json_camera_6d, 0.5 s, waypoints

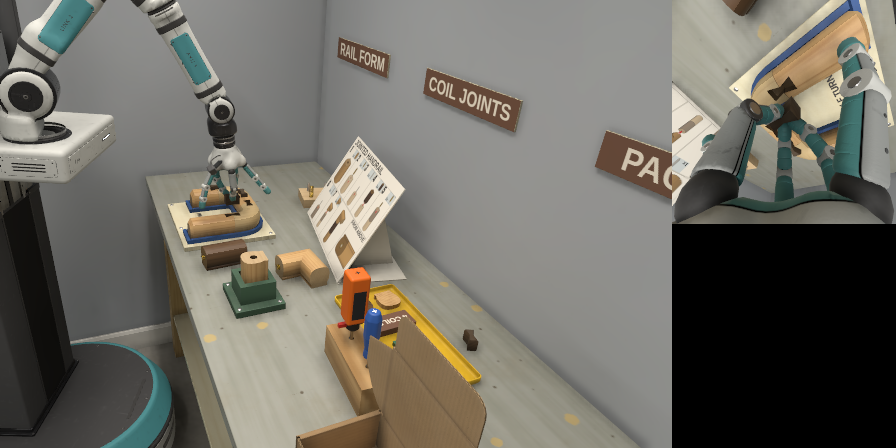R -301 -85 1475, 2 87 49, -42 -44 80, 10, tips 0 -13 146, 89 -29 146, 7 11 146, -6 10 145, -99 -32 140. Base. Camera 1520, 7 -89 -45
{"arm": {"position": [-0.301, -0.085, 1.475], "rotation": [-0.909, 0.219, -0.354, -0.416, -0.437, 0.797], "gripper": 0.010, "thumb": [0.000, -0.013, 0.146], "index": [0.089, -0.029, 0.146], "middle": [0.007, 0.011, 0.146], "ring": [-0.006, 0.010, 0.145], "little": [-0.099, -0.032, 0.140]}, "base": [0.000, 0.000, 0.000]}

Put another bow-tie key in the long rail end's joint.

{"arm": {"position": [-0.299, -0.058, 1.473], "rotation": [-0.910, 0.223, -0.349, -0.412, -0.401, 0.819], "gripper": 0.000, "thumb": [0.000, 0.002, 0.137], "index": [0.089, -0.029, 0.146], "middle": [0.006, -0.003, 0.139], "ring": [-0.006, -0.001, 0.140], "little": [-0.100, -0.033, 0.140]}, "base": [0.000, 0.000, 0.000]}
